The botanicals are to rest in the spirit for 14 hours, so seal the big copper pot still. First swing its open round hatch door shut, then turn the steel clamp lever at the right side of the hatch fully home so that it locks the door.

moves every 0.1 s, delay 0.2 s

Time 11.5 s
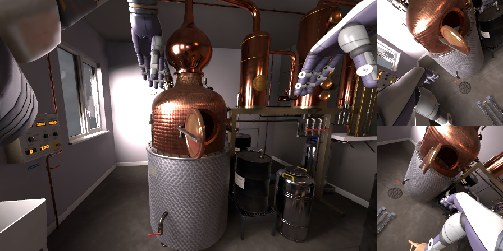C508 R571490316500600500489500599096t515488623i521606624m504606625r487607622l472604602e604501243 L478482339500600500511500401096t515512623i521394624m504394625r487393622l472396602e457498268

hold
B502500500
B508500499
B517500498
B526500498
B535500498
B543500497
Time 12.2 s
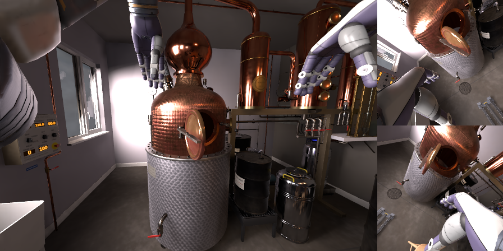C508 R571490316500600501489499599096t515488623i521606624m504606625r487607622l472604602e603501245 L478482339500600501511501401096t515512623i521394624m504394625r487393622l472396602e457498270

B549500496
B555501495
B560501495
B565501494
B569501494
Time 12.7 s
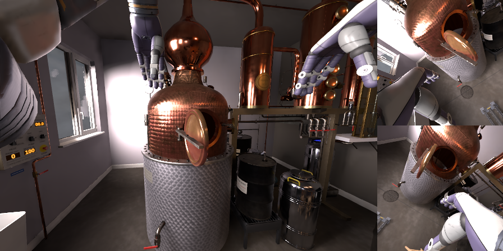C508 R571490316500600500489500599096t515488623i521606624m504606625r487607622l472604602e604501241 L478482339500600500511500401096t515512623i521394624m504394625r487393622l472396602e457498265

B573501494
B573502494
B573503494
B572503494
B572503494
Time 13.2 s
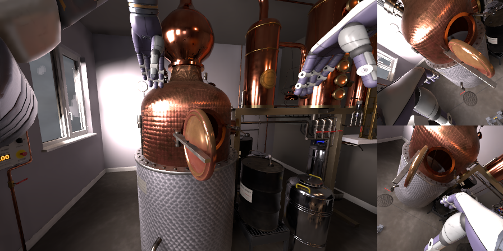C508 R571490316500600500489500599096t515488623i521606624m504606625r487607622l472604602e603501242 L478483339500600500511500401096t515512623i521394624m504394625r487393622l472396602e457498267

B568503494
B564503494
B560503495
B554503496
B547503496
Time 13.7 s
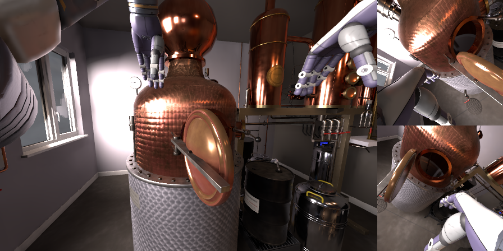C508 R571490316500600500489500599096t515488623i521606624m504606625r487607622l472604602e604501240 L478483339500600500511500401096t515512623i521394624m504394625r487393622l472396602e458498264

B541503496
B533502497
B525501498
B516501499
B507501499
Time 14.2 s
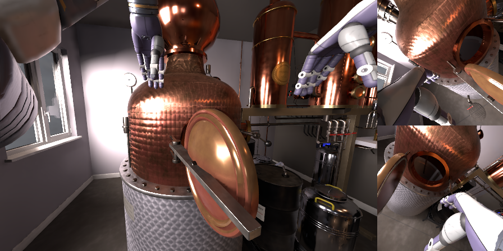C508 R571490316500600500489500599096t515488623i521606624m504606625r487607622l472604602e604501241 L478483339500600500511500401096t515512623i521394624m504394625r487393622l472396602e458498266

hold
hold
hold
hold
hold
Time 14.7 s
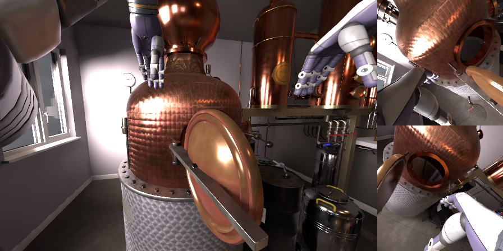C508 R571490316500600500489500599096t515488623i521606624m504606625r487607622l472604602e604501244 L478482339500600500511500401096t515512623i521394624m504394625r487393622l472396602e457498269

hold
hold
hold
hold
hold
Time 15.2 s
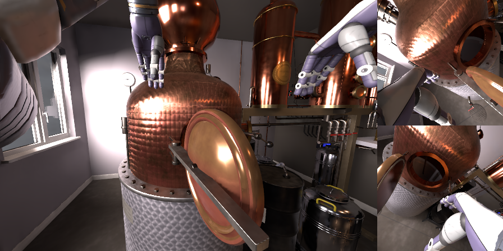C508 R571490316500600500489500599096t515488623i521606624m504606625r487607622l472604602e604501243 L478482339500600500511500401096t515512623i521394624m504394625r487393622l472396602e457498268

R502502504501500501500t500503501i500497501m500496500r500497500l500498501 L497501500502501501500t500497501i500503501m500504500r500504500l500502501
R503504508502500502500t500512501i500488501m500488500r500488500l500491505 L495503497505503502500t500489501i500512501m500512500r500512500l500509505
R504505509503500503500m500488500r500488500l500492504 L493505492507504502500t500488501m500512500r500512500e451479467
R505506511505500503500t500513500i500488500m500488500r500489500l501493503 L493508488509506502500t500487500i500512500m500512500r500512500e448486470
R510510516507500505500t500510500i500490500m500489500r500489500l501490503 L491511487512508503500t500489500i500510500m500512500r500512500l501511503e442491472
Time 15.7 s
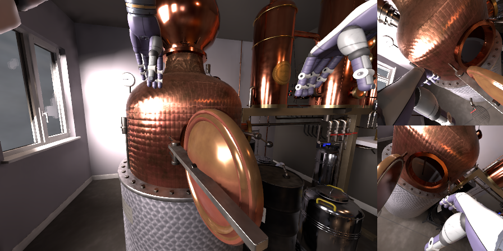C508 R572491318498600502489498599088t515495625i521598626m504599625r487599622l472600605e604501243 L477483338498600504509504400089t515505625i521402626m504401625r488401622l472400605e450494263

R515514523509500507500t500510501i500495501m500496500r500493500l500495502 L491515488514511505500t500488500i500512500m500512500r500512500l501511502e436497473
R517517527510501508500t500505500i500497500m500496500r500497500l499497501 L492519488515512506500t500486500i500511500m500512500r500512500l500512501e436505480
R518518529510501508500t500512500i500496500m500498500r500498500 L494522489516513506500t500488500i500511500m500512500r500512500l500509499e440512489
R517519528510501508500t501524497i500488499m500494499 L495524490515514506500t500490500i500512500m500512500r500512500l499510499e444518496
R517518527511501508500t500502500i500500499m500498500 L497525492515514506500t500491500i500512500m500512500r500512500l500512500e450523503
